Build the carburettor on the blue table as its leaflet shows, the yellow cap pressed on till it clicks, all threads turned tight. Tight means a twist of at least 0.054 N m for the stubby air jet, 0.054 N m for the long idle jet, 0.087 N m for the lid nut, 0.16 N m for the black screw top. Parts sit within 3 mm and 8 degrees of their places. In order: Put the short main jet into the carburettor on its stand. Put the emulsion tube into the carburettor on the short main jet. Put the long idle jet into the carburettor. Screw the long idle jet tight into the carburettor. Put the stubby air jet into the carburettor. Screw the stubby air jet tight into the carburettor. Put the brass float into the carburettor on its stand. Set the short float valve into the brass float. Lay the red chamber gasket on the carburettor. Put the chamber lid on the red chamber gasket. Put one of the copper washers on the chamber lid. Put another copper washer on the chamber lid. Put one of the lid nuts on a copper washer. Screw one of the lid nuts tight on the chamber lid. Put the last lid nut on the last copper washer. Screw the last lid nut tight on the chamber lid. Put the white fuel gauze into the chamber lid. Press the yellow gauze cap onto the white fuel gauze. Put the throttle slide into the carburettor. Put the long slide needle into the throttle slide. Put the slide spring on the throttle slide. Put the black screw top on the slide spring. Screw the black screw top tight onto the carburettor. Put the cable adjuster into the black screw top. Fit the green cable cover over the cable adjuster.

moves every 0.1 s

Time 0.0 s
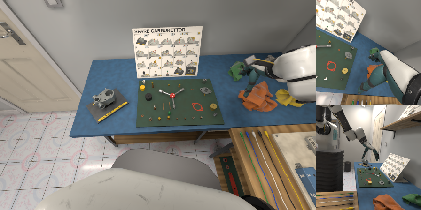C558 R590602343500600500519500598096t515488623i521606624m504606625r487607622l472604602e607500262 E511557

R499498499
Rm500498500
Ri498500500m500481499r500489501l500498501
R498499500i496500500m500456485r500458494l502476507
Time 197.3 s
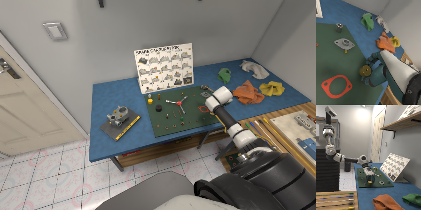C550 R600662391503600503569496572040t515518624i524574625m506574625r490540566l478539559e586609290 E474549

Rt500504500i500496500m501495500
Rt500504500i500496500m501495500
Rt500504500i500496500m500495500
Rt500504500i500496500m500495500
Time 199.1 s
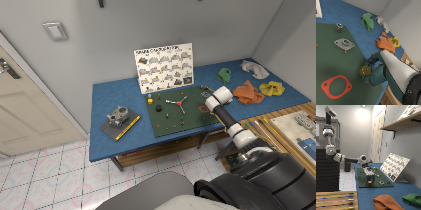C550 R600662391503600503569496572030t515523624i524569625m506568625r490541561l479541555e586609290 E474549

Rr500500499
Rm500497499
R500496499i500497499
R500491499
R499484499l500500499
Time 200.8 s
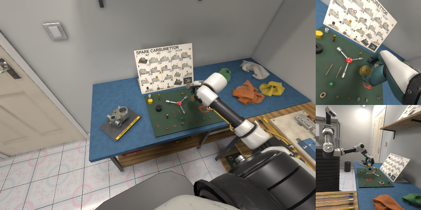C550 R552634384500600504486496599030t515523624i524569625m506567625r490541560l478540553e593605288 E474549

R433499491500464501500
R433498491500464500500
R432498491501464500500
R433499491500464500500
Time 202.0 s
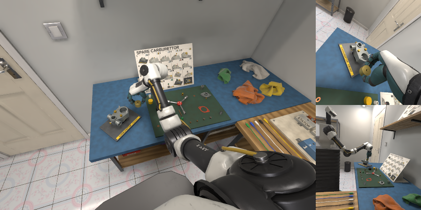C550 R471635372496600499401496491030t515523624i524569625m506567625r490541560l478540553e519611306 E474549

R441499491500469500500
R456503493501476500500
R475509495501486501500
R491513497500494501500
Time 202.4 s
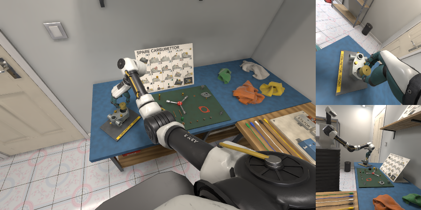C550 R453637370496600498410496458030t515523624i524569625m506567625r490541560l478540553e505598311 E474549

R498513498
R500509499
R500504499501501500500
hold
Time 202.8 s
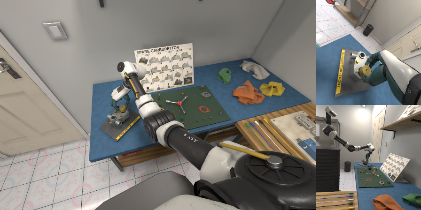C550 R452641370495600498410495456030t515523624i524569625m506567625r490541560l478540553e504597312 E474549

R499498498
hold
hold
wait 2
R500502499
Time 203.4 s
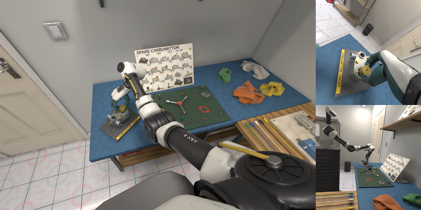C550 R452641370495600498410495457030t515523624i524569625m506567625r490541560l478540553e504598311 E474549

R500506499501500500500
R500505499
hold
hold
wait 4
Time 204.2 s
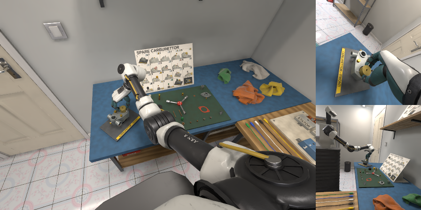C550 R452643370495600499410495457030t515523624i524569625m506567625r490541560l478540553e504598311 E474549

R499502499
R499505499
R500504499
Rt500505499i499498500r500501499
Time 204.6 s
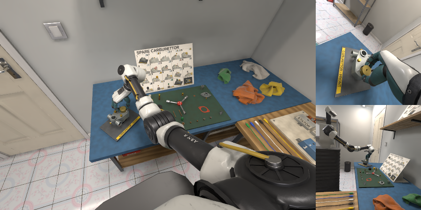C550 R452645370495600499410495457030t516523624i524569625m506567625r490541560l478540553e504598311 E474549

Rt500501500i500499500m500499500r500500499
Rt500499500i500501500m500501500r500499500
Rt500496500i500503500m500503500r500499501
Rt500495500i500505500m500505500
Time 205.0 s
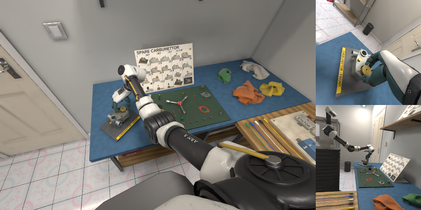C550 R452645370496600499410495457034t515521624i524571625m506570625r490541560l478540553e504598311 E474549

Rt500496500
Rt500498500m500505500r500500502l500499502
Rr500499503l501498503
Rl501498503
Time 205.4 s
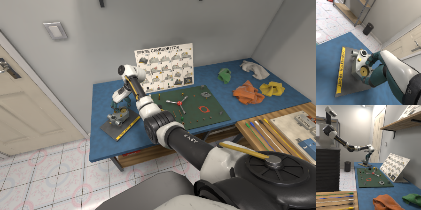C550 R452645370495600499410495457041t515518624i524575625m506575625r490540562l479539556e504598311 E474549

Rr500499503l501499503
Rr500500502
Rr500500502
Rl500500501
Rr500501502
R499496498l500501501
R499492498
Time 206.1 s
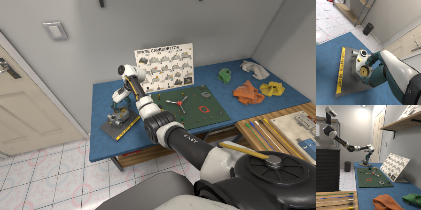C550 R452645370495600499410495457042t515518624i524575625m506575625r490540566l479538559e504598311 E474549

R501487499
R505482499500501500500
R517481499500504500500t500511500i500490500m500489500
R535486498500508499500t500504500i499498500m500498500r500500499
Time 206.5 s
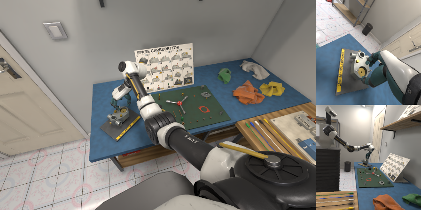C550 R455639370495600499409495459038t515520624i524573625m506574625r490541566l479539559e506600311 E474549

R551493499500511499500t500503500i499497500m500496500
R559497499499513500500t500504500i500496500m500496500
R562499499499514500500t500504500i500495500m500495500
R561499499499514500500i500495500m500495500
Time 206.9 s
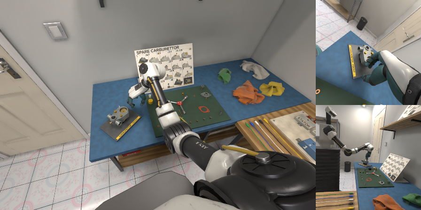C550 R477638370495600500403496475025t515526624i524567625m506567625r490541566l479539559e524612307 E474549

R561499499499514500500t500502499m500498499
R561499499499514500500t500505499i500497499m500497499r500500498l500500498
R561501498500513500500t500501500i500499500m500499500r500499500l500500501
R560505498500513500500t500504500i500498500m500498500r500500498l500500499
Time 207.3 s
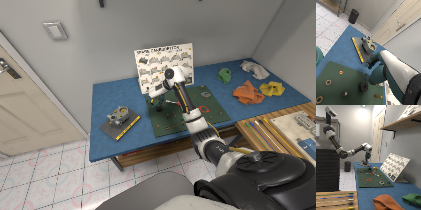C550 R502638370495600500400495494018t516530624i524564625m506564625r490540565l479539558e551616304 E474549

R551515499500511500500i500498500r500500497l500501498
R535528499499508500500t499499500i500501500m500501500r500500501l500500501
R519531499499505500500
R507523499r500500502
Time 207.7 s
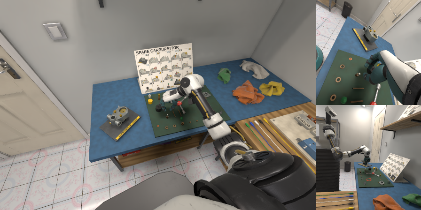C550 R517648370495600500400495507019t515530624i524564625m506564625r490540565l478539559e568615298 E474549

R501514500r500500501
R499512499
R499509499
hold
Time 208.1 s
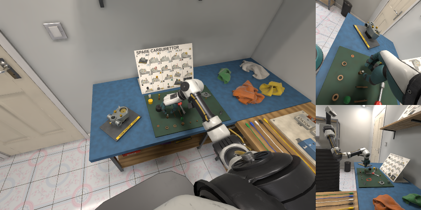C550 R518653370495600500400495507020t515529624i524565625m506565625r490540566l478539560e568616296 E474549

hold
hold
hold
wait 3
R499506499
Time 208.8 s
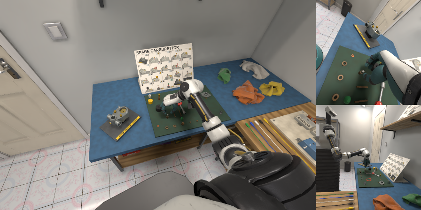C550 R518654370495600500400495507020t515529624i524565625m506565625r490540566l478539560e567616297 E474549

R499513498
R498515498
R499512499
R499507499501500500500
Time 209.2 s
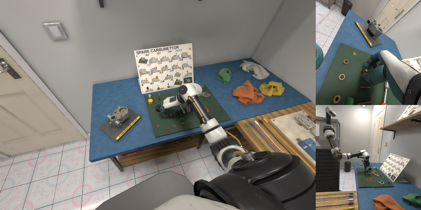C550 R518660370495600500400495507020t515529624i524565625m506565625r490540566l478539560e565618295 E474549

hold
hold
hold
Rt500504500i500495500m500496500
hold
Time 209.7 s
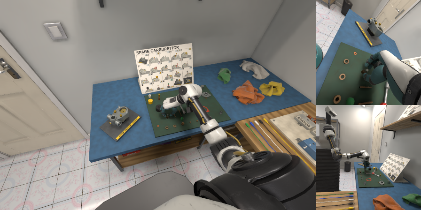C550 R518660370495600500400495507019t515530624i524564625m506564625r490540566l478539560e565618295 E474549

Ri500495500m500495500
Rt500503500i500495500m500495500
Rt500503500i500495500m500495500
Ri500495500m500495500
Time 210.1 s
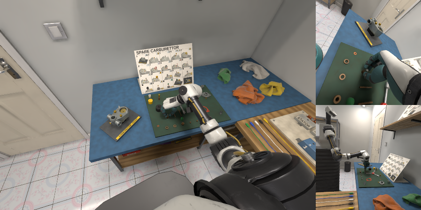C550 R518660370495600500400495507008t515534624i524557626m506557625r490540566l478539560e565618295 E474549

Rt500503500i500495500m500495500
Rt500503500i500495500m500495500
Rt500504500m500496500
Rt500502499i499498499m500499499l501500499
